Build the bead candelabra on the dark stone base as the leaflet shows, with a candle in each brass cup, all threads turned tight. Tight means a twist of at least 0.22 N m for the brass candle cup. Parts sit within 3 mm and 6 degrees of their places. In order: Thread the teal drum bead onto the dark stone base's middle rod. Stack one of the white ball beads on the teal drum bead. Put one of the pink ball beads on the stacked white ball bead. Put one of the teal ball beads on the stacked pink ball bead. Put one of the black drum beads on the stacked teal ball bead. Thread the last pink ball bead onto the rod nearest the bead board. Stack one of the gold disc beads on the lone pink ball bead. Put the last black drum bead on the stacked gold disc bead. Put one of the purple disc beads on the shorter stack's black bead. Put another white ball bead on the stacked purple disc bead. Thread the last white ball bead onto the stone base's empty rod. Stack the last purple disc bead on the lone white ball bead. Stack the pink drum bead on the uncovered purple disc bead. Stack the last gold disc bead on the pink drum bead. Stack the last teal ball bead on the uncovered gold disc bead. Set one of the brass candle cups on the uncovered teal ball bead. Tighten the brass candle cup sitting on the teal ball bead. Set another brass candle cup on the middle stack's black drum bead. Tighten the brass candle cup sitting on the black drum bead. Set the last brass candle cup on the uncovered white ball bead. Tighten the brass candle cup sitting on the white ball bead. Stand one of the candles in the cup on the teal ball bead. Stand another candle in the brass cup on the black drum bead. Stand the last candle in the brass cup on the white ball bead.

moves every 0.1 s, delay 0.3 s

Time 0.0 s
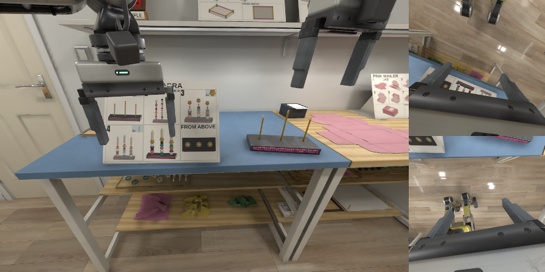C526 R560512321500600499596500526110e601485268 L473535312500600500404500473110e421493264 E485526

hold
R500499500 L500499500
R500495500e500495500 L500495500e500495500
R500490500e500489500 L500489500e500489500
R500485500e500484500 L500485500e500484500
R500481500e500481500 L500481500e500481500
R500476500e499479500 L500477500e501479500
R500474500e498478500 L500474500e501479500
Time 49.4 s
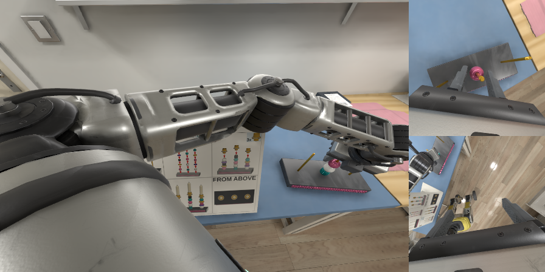C548 R613504229500600500572500430110e589476167 L614606315525591535581501441043e531541305 E544548

L471475517499495500500
L461486524499494500500
L455492527500494500500
L453495528500494501500
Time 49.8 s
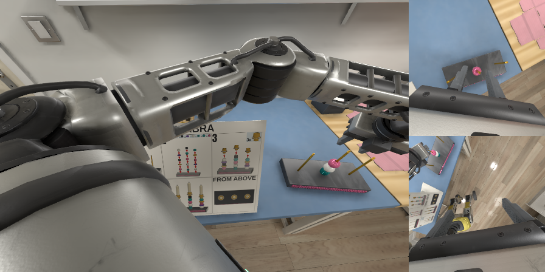C547 R613504229500600500572500430110e589477167 L610586316524590536583500444043e527529312 E544548

L453496528500494501500
L452497528500494501500
L452497528500494501500e457492522
L451498528500493501500
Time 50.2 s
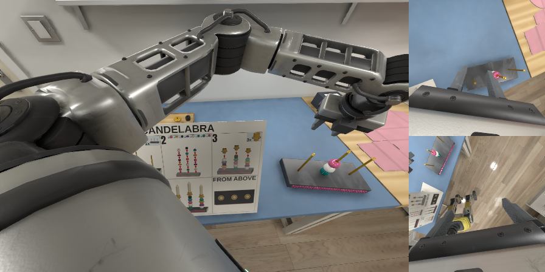C547 R613504229500600500572500430110e589476167 L592581328521590537587500451043e512524328 E544548

L451498526499493500500
L450500525499494500500
L450501524500494501500
L450503522500494501500
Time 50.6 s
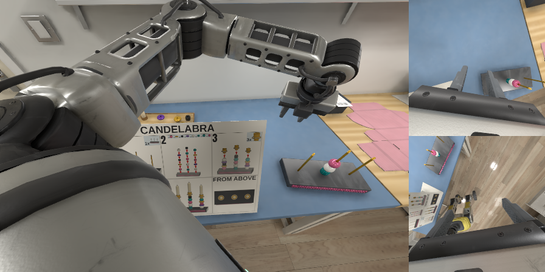C547 R613504229500600500572500430110e589476167 L570578340517590539591500460043e492521338 E544548

L450504520500494501500
L449505519500494501500e452502499
L449506518500494500500
L449508517500494500500
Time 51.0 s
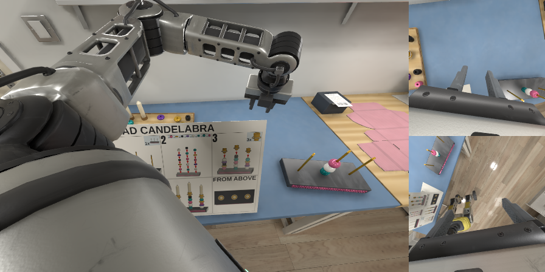C547 R613504229500600500572500430110e589476167 L548579350514591540595500468043e470522343 E544548

L448509515500494501500
L448511514500494501500
L448512513500494500500
L448512512500494500500
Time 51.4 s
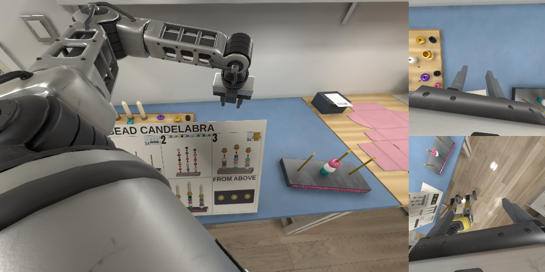C547 R613503229500600500572500430110e589476167 L525581358510590541597500477043e448525341 E544548

L448512511500494501500
L449512512500494501500
L449513512500494500500
L448513511500494500500
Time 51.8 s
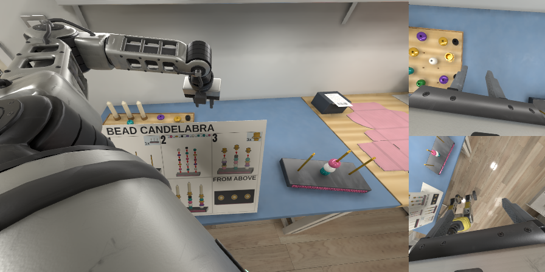C547 R613503229500600500572500430110e589476167 L502586364506591542599500486043e427530333 E544548

L448512511500494500500
L448512512500494500500e477508469
L448512512500494500500e480510470
L449512511
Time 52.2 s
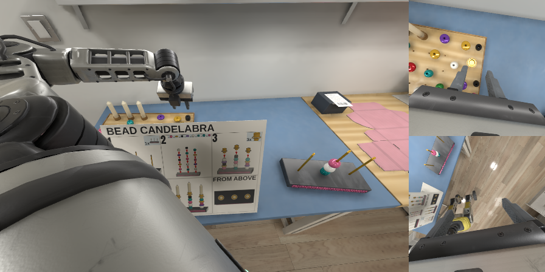C547 R613503229500600500572500430110e589476167 L479592369502591542600500495043e411533320 E544548

L449513511
L448513511
L448512511
L449512512e493503483
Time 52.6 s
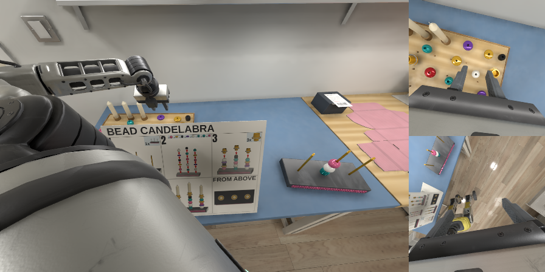C547 R613504229500600500572500430110e589477167 L456598375499591542600500502043e401537306 E544548

L450513512e496504489
L451515511e497504491
L456518509500500501500
L470524506
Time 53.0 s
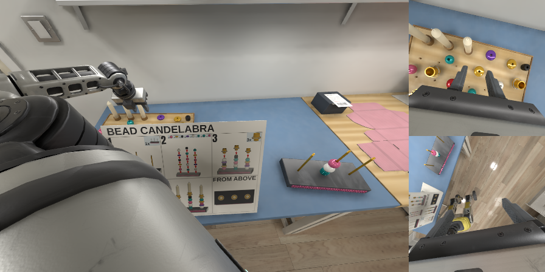C547 R613504229500600500572500430110e589476167 L433603380499591542600500502043e397537297 E544548

L485526504
L494516502
L499505500
hold
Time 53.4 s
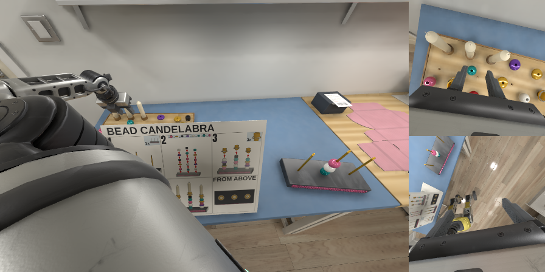C547 R613504229500600500572500430110e589476167 L415612384499591542600500502043e397538296 E544548

hold
L500510500
L500521500e503504506
L501523500
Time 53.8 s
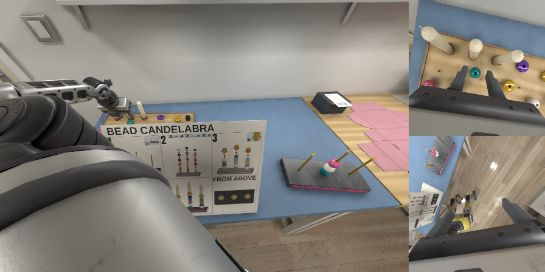C547 R613504229500600500572500430110e589476167 L413616385499591542600500502043e397538297 E544548

L501520500
L500512499
hold
hold
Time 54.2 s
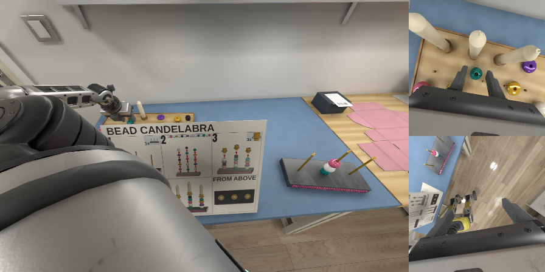C548 R613503229500600500572500430110e589476167 L413623384499591542600500502043e398539299 E544548

L500500500500500500478
hold
hold
hold
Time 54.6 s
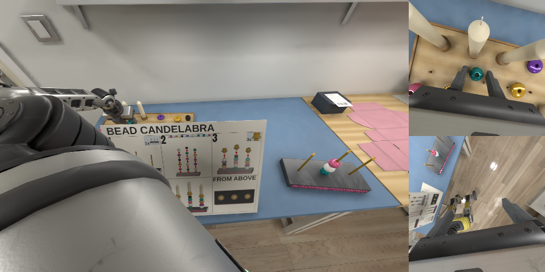C547 R613503229500600500572500430110e589476167 L413626384499591542600500503043e399540301 E544548

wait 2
L502480500500501500500
L507461499500502500500e493497484
L519458495500504500500e493497483
L532464493500505500500e496495491
